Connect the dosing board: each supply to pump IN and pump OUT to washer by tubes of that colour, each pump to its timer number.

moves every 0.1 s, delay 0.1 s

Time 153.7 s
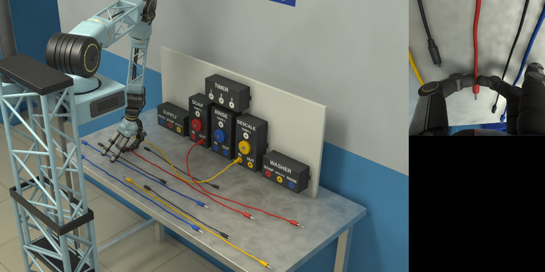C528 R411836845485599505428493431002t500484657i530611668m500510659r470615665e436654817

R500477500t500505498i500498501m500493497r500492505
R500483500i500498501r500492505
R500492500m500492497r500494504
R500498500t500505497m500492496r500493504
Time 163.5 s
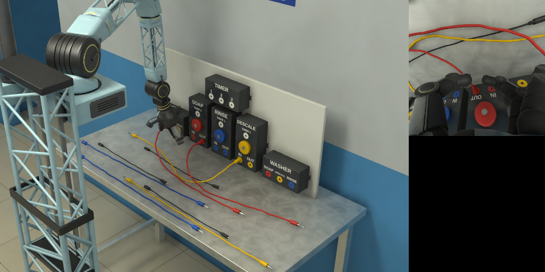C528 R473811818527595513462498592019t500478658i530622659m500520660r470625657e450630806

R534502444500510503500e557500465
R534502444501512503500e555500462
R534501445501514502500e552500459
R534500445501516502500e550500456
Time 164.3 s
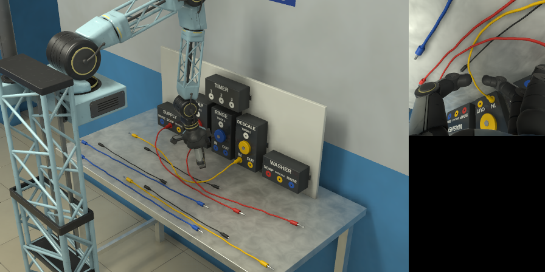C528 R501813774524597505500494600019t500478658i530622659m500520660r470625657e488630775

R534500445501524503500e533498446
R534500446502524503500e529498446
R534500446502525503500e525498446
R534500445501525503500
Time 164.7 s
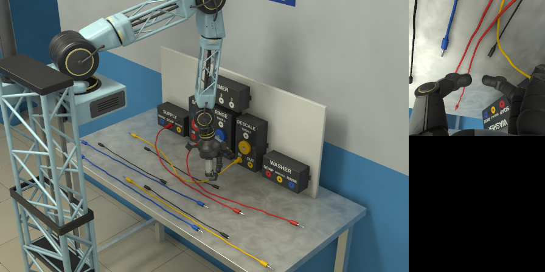C528 R517813748520598499538493592019t500478658i530622659m500520660r470625657e505629746

R533502447501524503500
R530505453502521503500
R519514470501514502500
R508521487
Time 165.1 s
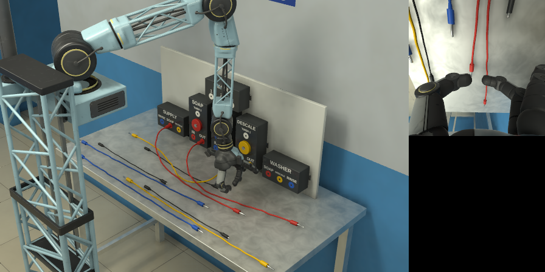C528 R530814727515599496567493574019t500478658i530622659m500520660r470625657e512632729

R501516499
R499506501500500499500
hold
hold
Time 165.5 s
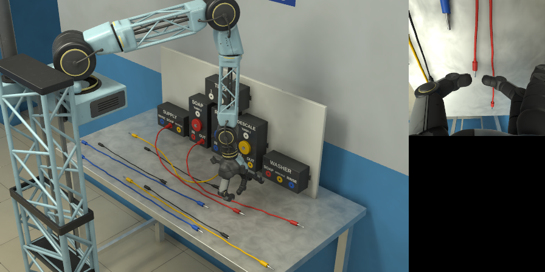C528 R531820726514599495569493572019t500478658i530622659m500520660r470625657e513636729

hold
hold
hold
hold
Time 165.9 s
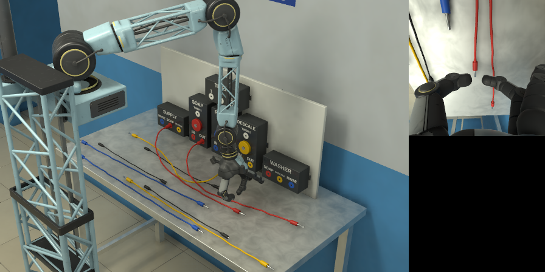C528 R531820726515599495568493573019t500478658i530622659m500520660r470625657e513636729

R498510502500499500500
R497520505500498500500
R496527506500498500500
R496527505500498500500
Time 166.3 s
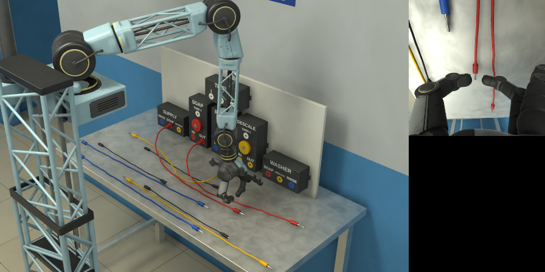C528 R530825727515599496567493574019t500478658i530622659m500520660r470625657e514643730

R496523503
R498518501500499500500
R499515500
R499514500
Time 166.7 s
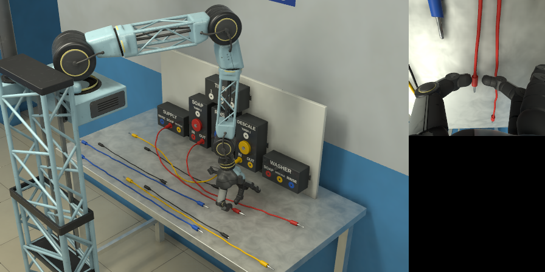C528 R529834728514599496566494575019t500478658i530622659m500520660r470625657e515651731

R500508500
hold
hold
Rt500503500i500502498m500497500
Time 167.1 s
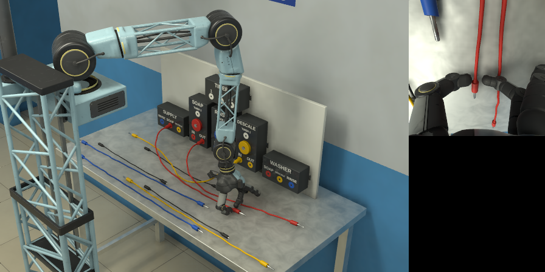C528 R529837728514599496566494575019t500478657i530622659m500520660r470625657e515653731

Rt500505500m500495500
hold
Rt500504500i500503497m500495500
Rt500503500m500495500
Rt500503500m500495500
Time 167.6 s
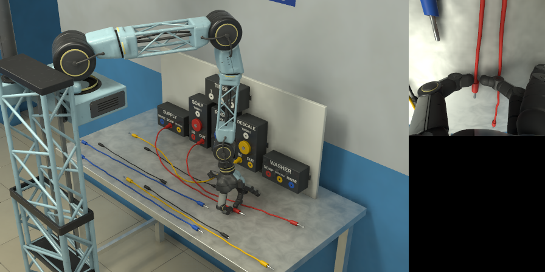C528 R529837728514599496566494575008t500483658i530621660m500514660r470625657e515653731

Rt500503500m500495500
Rt500499500m500495500
Rt500503498i500502498m500493496r500498502
Rt500509495i500499501m500487492r500493506
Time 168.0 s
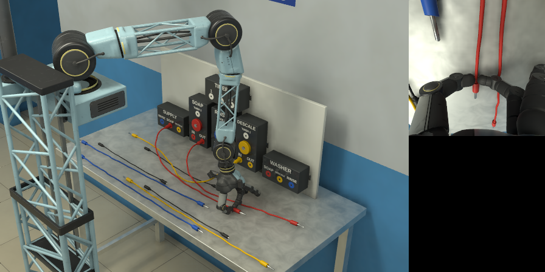C528 R529837728514599496566494575003t500484658i530621660m500510661r470625657e515653731

Rt500513493i500495504m500482488r500493506
Ri500493505r500492506
R500495500i500492506r500492506
R500485500i500492506m500482489r500492506
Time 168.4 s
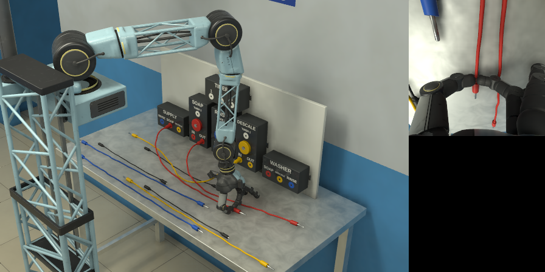C528 R529837728514599496566494575000t500486657i530616665m500509660r470617663e515653731

R500478500i500492505r500492505
R500476500i500496503r500492505
R500483500t500511494i500498501r500492505
R500492500i500497501r500492505
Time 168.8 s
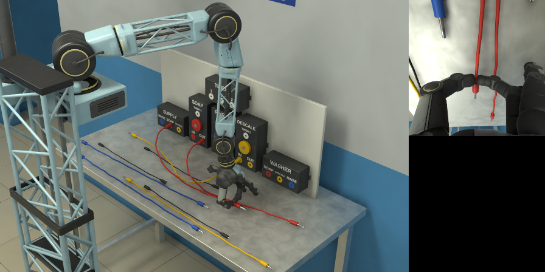C528 R529828728515599496566493575000t500486657i530607671m500509660r470606670e514644731

Ri500499501r500492504
Ri500496502
hold
Ri500501499m500481488r500497501
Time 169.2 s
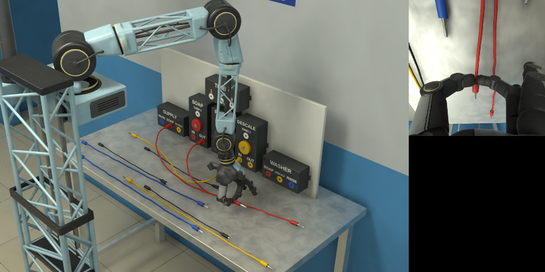C528 R529828728514599496566494575000t500486657i530603673m500509660r470597675e514644731

hold
R500497500500497500500t500517489i500510494m500474481r500499500
R500493500500492500500t500521486m500468475
R500487500500485500500t500520487m500470477e500487490
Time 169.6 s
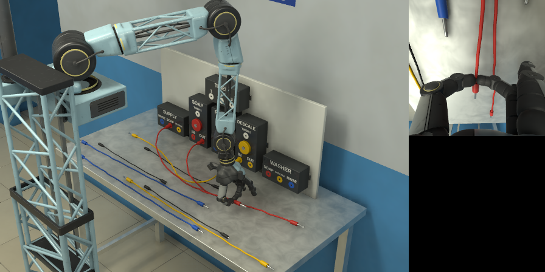C528 R529827728515599496563494577000t500487657i530603673m500509660r470595676e514643731

R500482499500479500500t500517489i500504497m500473480r500502500e500482485
R495479509500479500500t500515490i500504497m500475483r500503499
R489479529499482500500t500513492i500505496m500478486r500504498
R482482548498486501500t500511494i500507495m500481489r500505497
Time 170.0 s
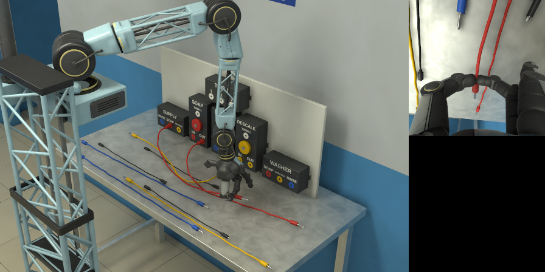C528 R528819730515599500540494591000t500487658i530605672m500509660r470598675e512634731

R478485558498489501500t500509495i500509494m500485491r500507496
R475488558498490501500t500507496i500510493m500488493r500508496
R474490557497489501500t500505497i500509493m500491495r500508495
R470494557497487501500t500504498i500507495m500494497r500508495
